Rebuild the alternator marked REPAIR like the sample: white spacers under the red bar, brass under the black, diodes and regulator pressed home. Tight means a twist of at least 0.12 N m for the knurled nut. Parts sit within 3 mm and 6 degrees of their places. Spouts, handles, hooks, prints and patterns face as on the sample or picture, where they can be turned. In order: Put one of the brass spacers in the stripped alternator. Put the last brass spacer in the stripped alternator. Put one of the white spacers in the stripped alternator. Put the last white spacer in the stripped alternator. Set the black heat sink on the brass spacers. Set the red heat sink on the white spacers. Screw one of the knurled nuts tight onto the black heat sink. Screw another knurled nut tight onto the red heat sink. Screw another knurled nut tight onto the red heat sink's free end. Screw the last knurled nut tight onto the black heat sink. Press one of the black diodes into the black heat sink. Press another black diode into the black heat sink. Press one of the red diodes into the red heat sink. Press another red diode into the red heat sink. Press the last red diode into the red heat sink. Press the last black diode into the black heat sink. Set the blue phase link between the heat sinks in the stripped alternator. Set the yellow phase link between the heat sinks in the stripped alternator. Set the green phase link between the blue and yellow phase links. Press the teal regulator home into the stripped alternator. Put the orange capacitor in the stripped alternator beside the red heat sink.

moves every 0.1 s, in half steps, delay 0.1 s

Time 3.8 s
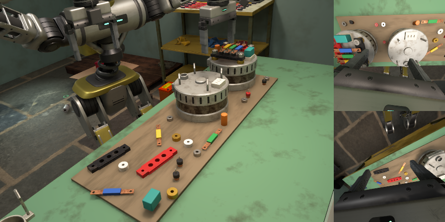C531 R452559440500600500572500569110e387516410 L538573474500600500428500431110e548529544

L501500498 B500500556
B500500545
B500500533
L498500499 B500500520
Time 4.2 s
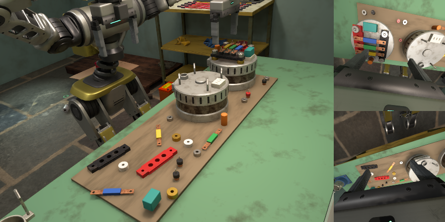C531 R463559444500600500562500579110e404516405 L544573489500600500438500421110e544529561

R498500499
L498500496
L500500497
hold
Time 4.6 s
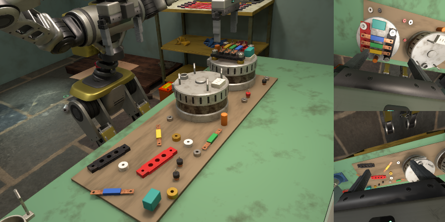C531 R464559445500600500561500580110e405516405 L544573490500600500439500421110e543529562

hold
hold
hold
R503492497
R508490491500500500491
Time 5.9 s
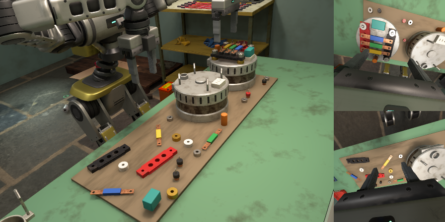C531 R481585428499600500560500580064e414528400 L544573490500600500439500421110e543528562

R546588450e531534494
R546588450498500499488e535532498
R548584451
R545580454
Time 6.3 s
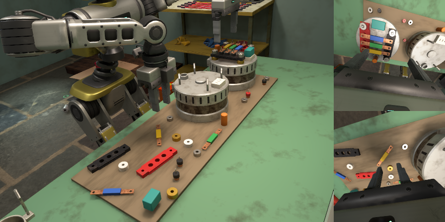C531 R490604417499600500559501580039e422536400 L544573490500600500439500421110e543529562

R532564467
R517546483
R508522494
hold
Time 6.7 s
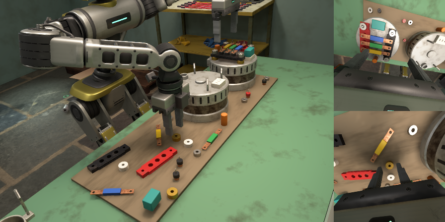C531 R495615413500600500560500580039e426542400 L544573490500600500439500421110e543529562

hold
hold
hold
R500512497501498498500
R500524497
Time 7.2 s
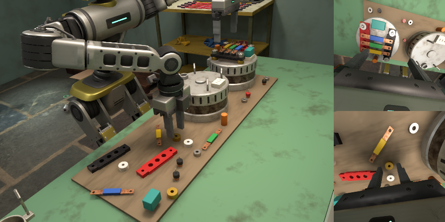C531 R495615413500600500559500580039e426542400 L544573490500600500439500421110e543529562

R498528499
R502524501
R502514501
R500504500
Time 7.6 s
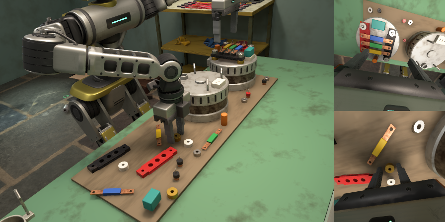C531 R495620412500600500559500581039e427544400 L544573490500600500439500421110e543529562

hold
R500500500502500501480
hold
R500500500500500500500
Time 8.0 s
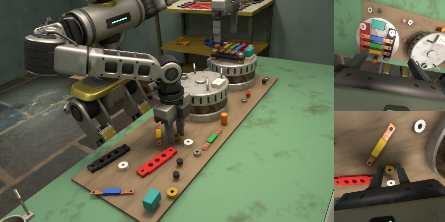C531 R495620412500600501559499581025e427544400 L544573490500600500439500421110e543529562

hold
R500500500500500500493
hold
R500500500500500500504
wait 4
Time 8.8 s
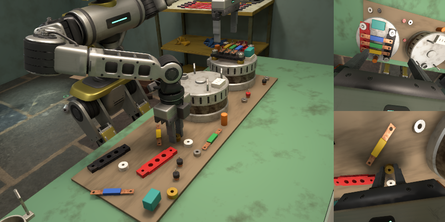C531 R495620412500600501559499581025e427544400 L544573490500600500439500421110e543529562

R500484503
R502466510
R504446527e503468505
R507432545
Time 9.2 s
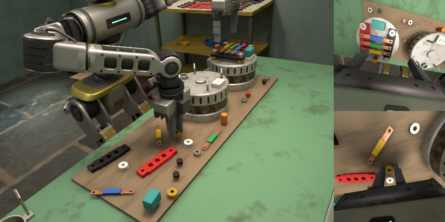C531 R496614415500600501559499581025e427541400 L544573490500600500439500421110e543529562

R510424554
R509422559
R508424563
R511426566
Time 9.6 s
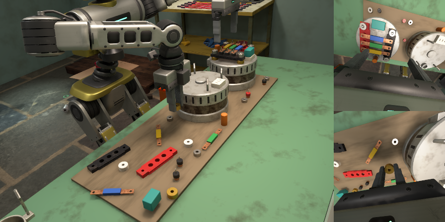C531 R497597427500600500559500581025e430533403 L544573490500600500439500421110e543529562

R513432570
R511438571e530460527
R511452571e530460530
R511466569e531472528
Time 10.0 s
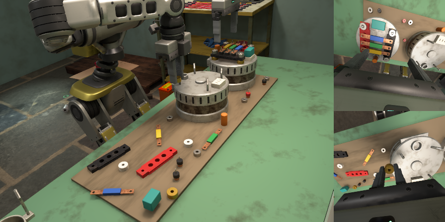C531 R500584443500600500559500581025e436524408 L544573490500600500439500421110e543529562

R508488548
R504506527
R501508511
hold
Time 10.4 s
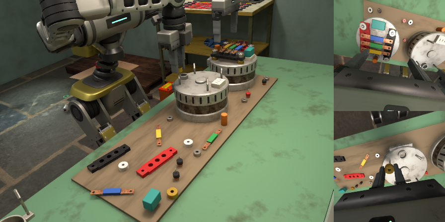C531 R501583450500600500559500581025e440523411 L544573490500600500439500421110e543529562

hold
hold
R501508498
R503518500
R502524501499502502500
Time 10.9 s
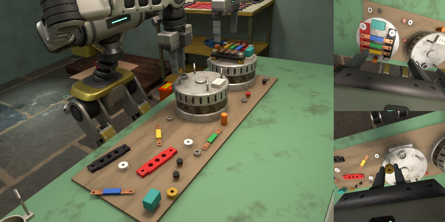C531 R501586450500600500559500581025e440524411 L544573490500600500439500421110e543529562

R500524500
R500530500
R500534500
R500532500
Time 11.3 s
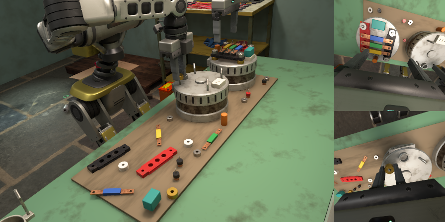C531 R501592450499600500560500580025e442527411 L544573490500600500439500421110e543529562

R500526500
R500514500
R500504500
hold
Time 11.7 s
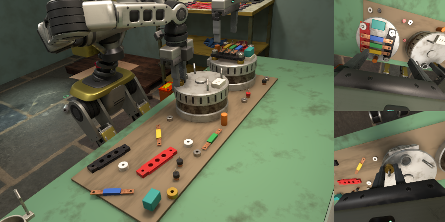C531 R501595450500600500560500580025e442528410 L544573490500600500439500421110e543529562

hold
R500502500500500500510
R500502500500500500506
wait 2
R500490500
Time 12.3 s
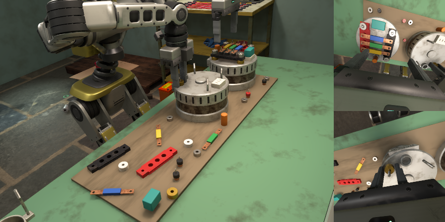C531 R501595450500600500560500580031e442529410 L544573490500600500439500421110e543529562

R500472497
R499454489500506500500
R496444476500516500500
R496454461500522500500e471476494
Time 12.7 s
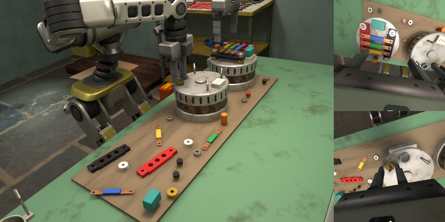C531 R501586448500600500564500577031e439525410 L544573490500600500439500421110e543529562

R495482447500524500500
R491508428500526500503
R490524411500532500500
R490530401500536500500
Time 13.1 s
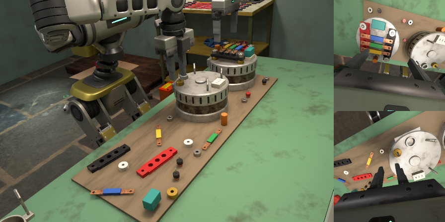C531 R499586433500600500578500562034e432526406 L544573490500600500439500421110e543529562

R490530399500538500500
R489530400500536500500
R489530400498536499500e475516487
R490530399497536500500e482514490
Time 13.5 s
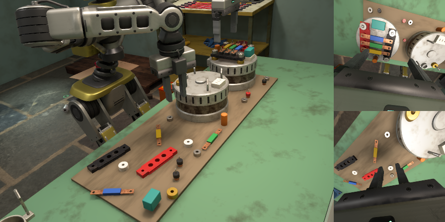C531 R497593411500600501592500538034e425531402 L544573490500600500439500421110e543529562

R490528399499536502500e488516493
R489530400500538500503
R489530400500538500500
R490530399500536500500
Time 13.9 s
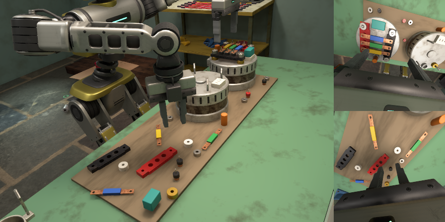C531 R495599389500600501599500511037e424535400 L544573490500600500439500421110e543529562

R490530399498536499500
R490530401497536500500
R491528404497536500500
R494528422498528499500
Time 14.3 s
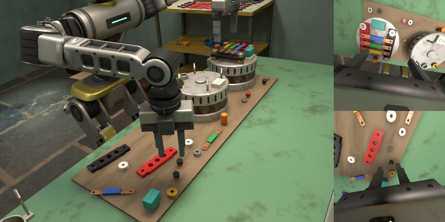C531 R493605370500600500599500487037e429542401 L544573490500600500439500421110e543529562

R497528451500516500500
R499520476500506500500
hold
R501502498
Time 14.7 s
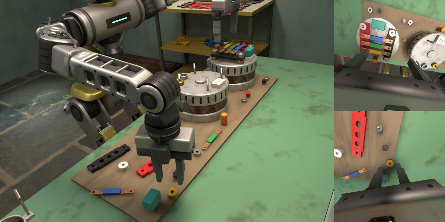C531 R492610360500600501597500476037e434546402 L544573490500600500439500421110e543529562

hold
hold
R500512500
R500524500
R500536500
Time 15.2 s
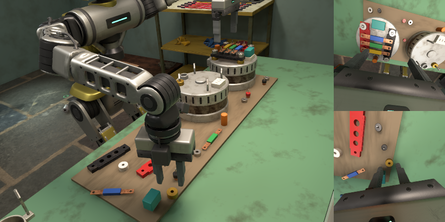C531 R492612360500600500597500476037e434547402 L544573490500600500439500421110e543529562

R500540500
R500536500
R500526500
R500514500
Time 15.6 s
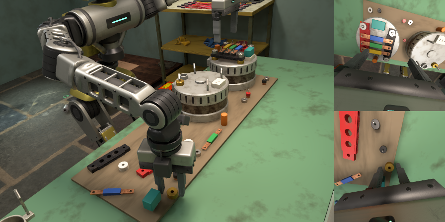C531 R492620360500600500597500476037e435551402 L544573490500600500439500421110e543529562

hold
hold
R502498501498500499483
hold
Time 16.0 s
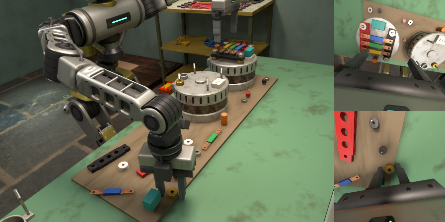C531 R492620360500600500597500476034e435551402 L544573490500600500439500421110e543529562

R500500500500500500500
hold
R500500500500500500493
hold
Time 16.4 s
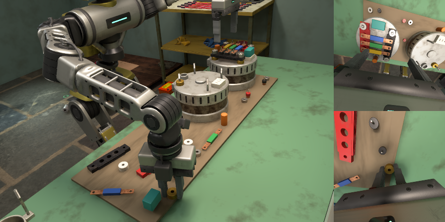C531 R492620360500600500597500476025e435551402 L544573490500600500439500421110e543529562

R500500500500500500504
hold
R500500500
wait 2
R500480500
R500458500
R502438507
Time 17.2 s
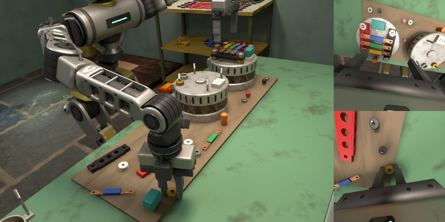C531 R492618360500600500597500476025e434549402 L544573490500600500439500421110e543529562

R508430519
R519438544e487458500
R527454568e492458501
R533462586
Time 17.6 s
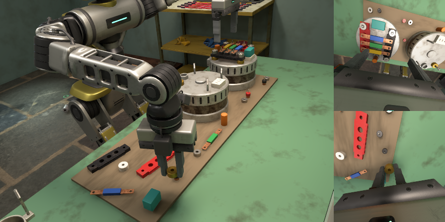C531 R496603369500600499597500476025e431540401 L544573490500600500439500421110e543529562

R536464594
R539462597
R539462597
R539464597
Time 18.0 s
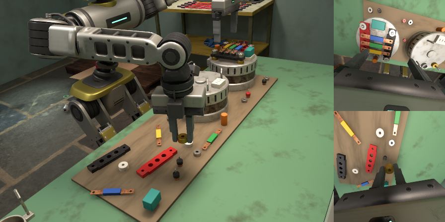C531 R504595390500600499597500476025e433534403 L544573490500600500439500421110e543529562

R539464597
R538464599e534470525
R538462599e537468530
R539464597e540472533
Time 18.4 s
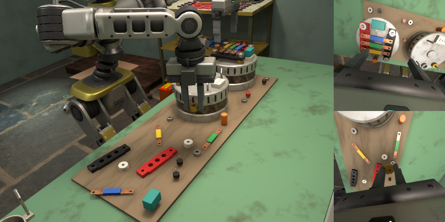C531 R511588408500600499597500476025e440528409 L544573490500600500439500421110e543529562

R538464596
R538470593
R534482585
R524500559
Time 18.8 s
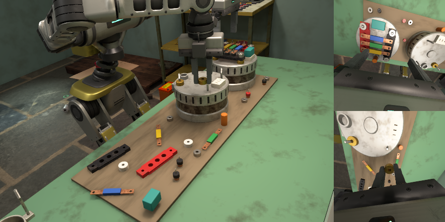C531 R519582429500600499597500476025e449524417 L544573490500600500439500421110e543528562

R513512531
R504512511
hold
R500500500
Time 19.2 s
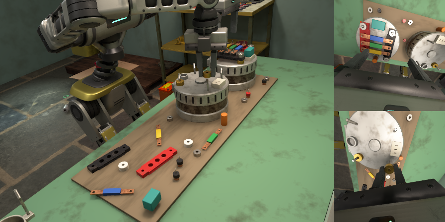C531 R521583435500600500597500476025e451524418 L544573490500600500439500421110e543528562

hold
R500502500
R500508500
R500516500502500501500
R500522500
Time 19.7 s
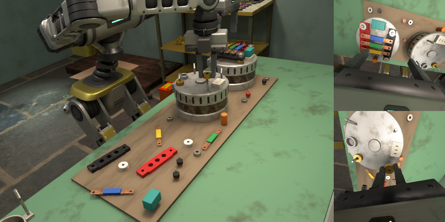C531 R521585435500600500597500476025e451525418 L544573490500600500439500421110e543528562

R500524500
R500530500
R500534500
R500532500
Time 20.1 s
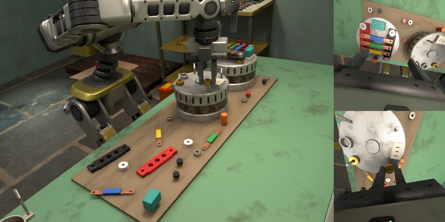C531 R521592435500600500597500476025e452528417 L544573490500600500439500421110e543528562

R500526500
R500514500
hold
hold
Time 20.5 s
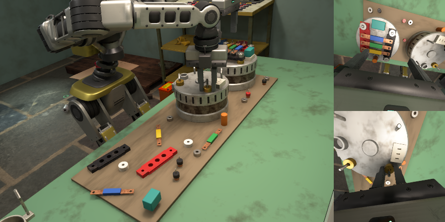C531 R521595435500600500597500476025e452530417 L544573490500600500439500421110e543528562

R500500500500500500510 L502488507500498500500
R498498499500500500506 L503478518500488500500
R497484497 L505488538500460500500
R495470493 L506504556500434500500
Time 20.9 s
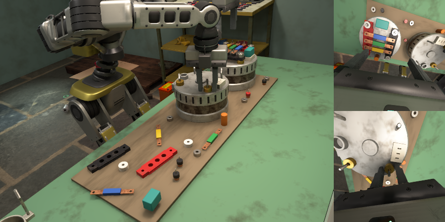C531 R521593435500600500597500476031e452529417 L545570496500600500457500410110e543528566

R488474477e482482493 L508514566500420500500
R478492461500500500503 L508516566500416500500
R467522442 L508518566500414500500
R461548431 L508518563500418500500e484512564
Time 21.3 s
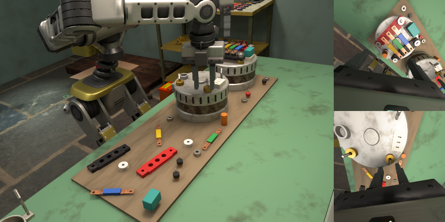C531 R517592427500600500597500476034e446528413 L546573509500600499510499401110e541531580

R457562426 L508522550502440501500
R457568426500500500504 L503524534502466501500
R460568429 L502516517500486500500
R462564436 L501506506500496500500
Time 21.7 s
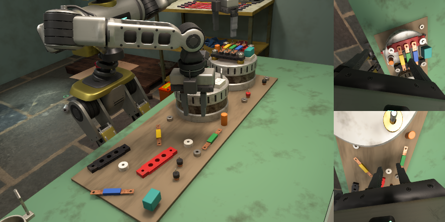C531 R508606411500600501597500476038e437536405 L547578517500600500540500408110e539534588

R471552453
R484538472
R496520489
R498506499
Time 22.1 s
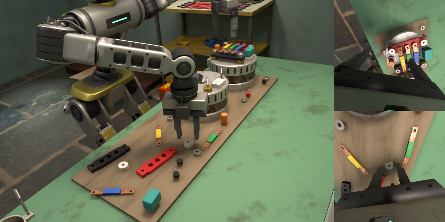C531 R504615404500600500597500476038e434540403 L547578517500600500540500408110e539534588

hold
R500500500
R500502500
R500510500
R500520500
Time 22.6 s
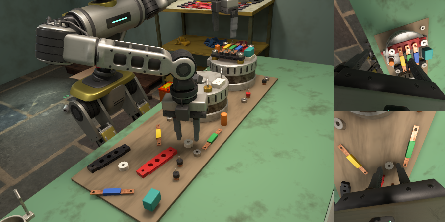C531 R503616404500600500597500476038e434541403 L547578517500600500540500408110e539534588

R502524501
R502522501e510502503
R500514500e506500502
hold
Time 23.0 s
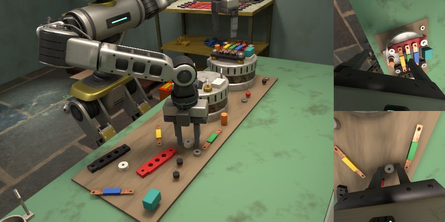C531 R504620404500600500597500476038e435542403 L547578517500600500540500408110e539534588

hold
R500500500499500502482
hold
hold
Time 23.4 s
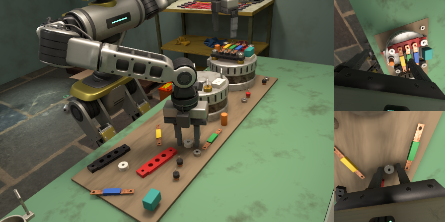C531 R504620404499600500597501476024e436542403 L547578517500600500540500408110e539534588

hold
hold
R500500500500500500493
R500500500500500500504
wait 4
R502480504
R507458511
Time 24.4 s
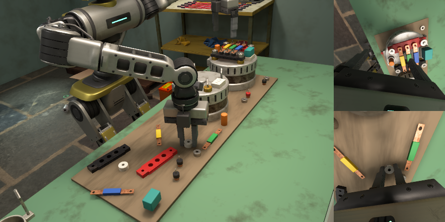C531 R504619404499600500597501476024e436541403 L547578517500600500540500408110e539534588

R518436528
R527424546
R534416556
R537416559
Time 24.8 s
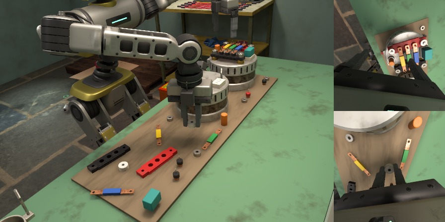C531 R509603413499600500597501476024e439534406 L547578517500600500540500408110e539534588

R538416557
R539418560
R540426564e538462542
R545440571e543468548
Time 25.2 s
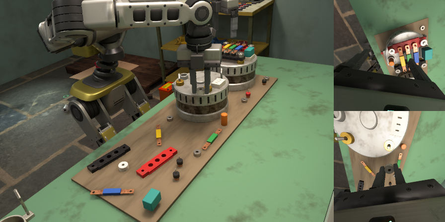C531 R517586426499600500597501476024e447526414 L547578517500600500540500408110e539533588

R552464579e552484553
R555486587e558498558
R557500588e559504564
R552504582
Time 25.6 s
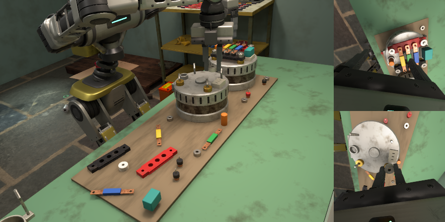C531 R529581445499600500597501476024e459524427 L547578517500600500540500408110e539533588

R537510559
R522516533
R510512513
R503504503
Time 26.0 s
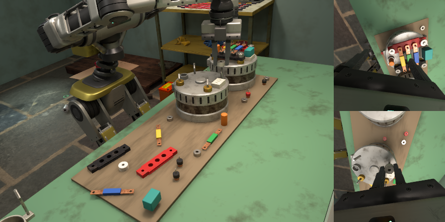C531 R535583453499600500597501476024e465527434 L547578517500600500540500408110e539533588

hold
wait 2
R498508499501498498500
R498516499
R500522500501500498500
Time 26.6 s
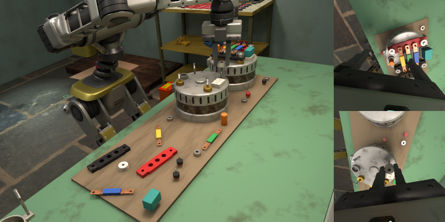C531 R534584453500600500597500477024e465527433 L547578517500600500540500408110e539533588

R500526500
R500530500
R500534500
R500532500
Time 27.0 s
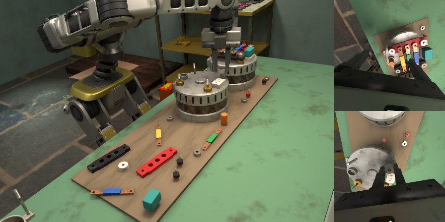C531 R534591453500600500597500477024e465530432 L547578517500600500540500408110e539533588

R500526500
R498514499
hold
hold
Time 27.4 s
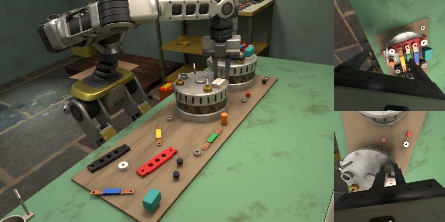C531 R534595453500600501597500477024e466532432 L547578517500600500540500408110e539533588

R500502500500500500510
R500502500500500500507
hold
hold
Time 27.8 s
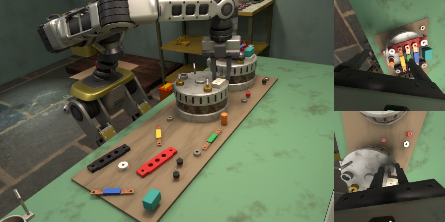C531 R534595453500600501597500477031e466532432 L547578517500600500540500408110e539533588

R500496500
R500482497
R497464495
R486452489
